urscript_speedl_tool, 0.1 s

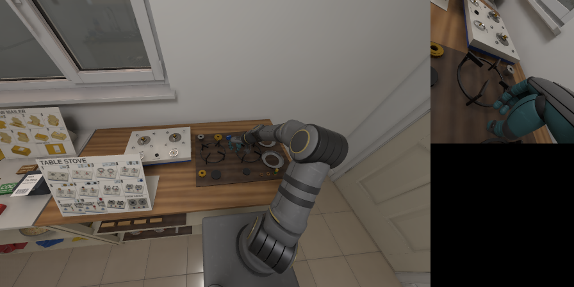R 107 632 510, -1 100 1, -77 -2 63, 19, tips 12 24 105, 20 54 106, 5 55 105. Base. Head -6 49. Camera 753, 0 75 66, 100 0 0

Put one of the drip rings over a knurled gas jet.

speedl(in_tool([-0.140, -0.187, -0.004, 0.04, 0.00, -0.10]), a=5)
rq_move(197)
set_thumb([0.000, 0.000, 0.000])
set_index([0.000, 0.000, 0.000])
set_middle([0.000, 0.000, 0.000])
set_base([0.000, 0.000, 0.00])
set_head([0.00, 0.00])
